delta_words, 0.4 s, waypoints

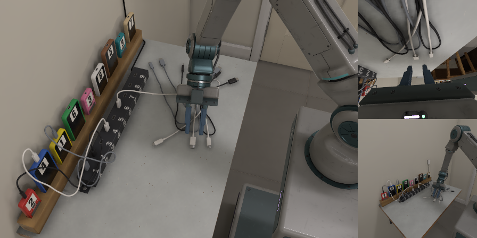R 38 841 568, -9 71 -70, 99 0 -12, 27. Base. Camera 891, 0 81 58, 100 1 0

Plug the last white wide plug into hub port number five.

R left 4 down 29 near 5 ccw 4 close 1 B500500500
